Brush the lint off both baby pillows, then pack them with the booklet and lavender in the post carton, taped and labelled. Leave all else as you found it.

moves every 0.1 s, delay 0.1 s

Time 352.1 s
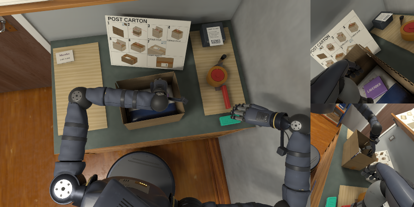C577 R593730288496599516405492530078t515501625i521593625m504593625r487594622l472595607e614707202 L509759324500600493498493400069t515496624i521411625m503411625r487411622l473411609e427715305

L492454500
L482463499
L468477499
L455489499e457490497
L448497499e448488493
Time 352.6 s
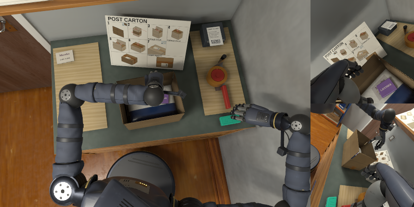C577 R593731288496599516405492530078t515501625i521593625m504593625r487594622l472595607e614706202 L502737324500600493497493400069t515496624i521411625m503411625r487411622l473411609e421703304

L446499498e447495490
L446499497e448502487
L447499497499500501500
L447499498
L446499498
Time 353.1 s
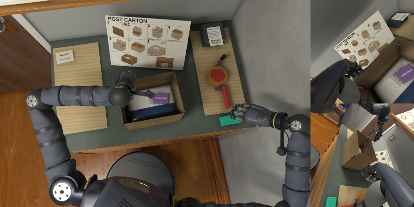C577 R593731288496599515405492530078t515501625i521593625m504593625r487594622l472595607e614706202 L473736323500600493498493400069t515496624i521411625m503411625r487411622l473411609e392702298

L446500499
L448501500t500504500i500495500m501495500r500495500l499494498
L452505506t500509500i500490500m501490500r500490500l500493497
L456510512500499501500m500491500l500493497e467508471
L460515520501497501500l500494497
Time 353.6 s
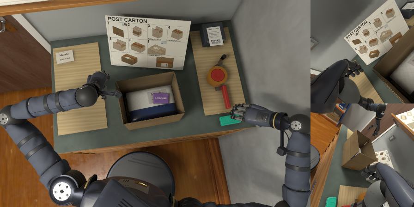C577 R592730288496599516405492530078t515501625i521593625m504593625r487594622l472595607e614706202 L444737323500600493497493400078t515499625i521406626m504407625r487406622l472407608e367707283

L464519526501497501500
L467524530501497501500l499495498
L469526534501496502500
L469527535501496502500
L470527535502497501500
